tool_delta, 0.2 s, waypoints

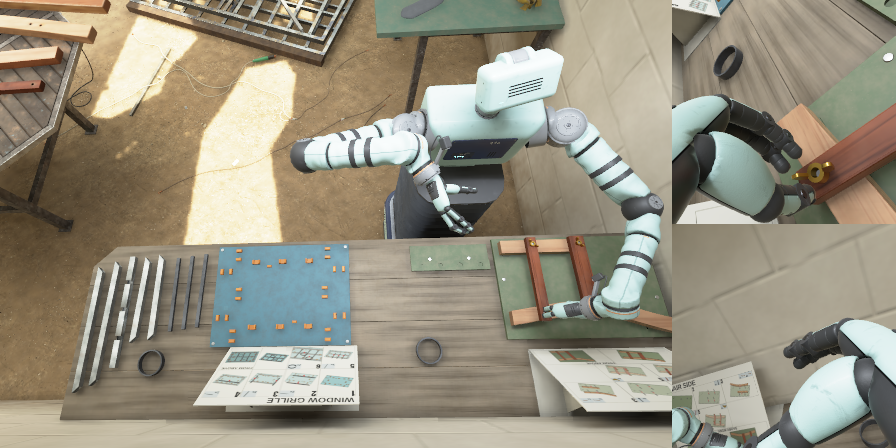R 271 799 335, 91 35 -22, -24 1 -97, 81, tips 13 -10 103, 18 89 104, 3 90 105. L 602 1174 152, 14 99 3, 98 -14 15, 20, tips 12 -23 104, 20 -56 105, 5 -55 105. Base. Camera 2136, -5 93 36, 100 5 0

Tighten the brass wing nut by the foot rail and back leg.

R500500500500500501500t500500500 L500501500502507444499t500500500i500499500m500499500 B500500500
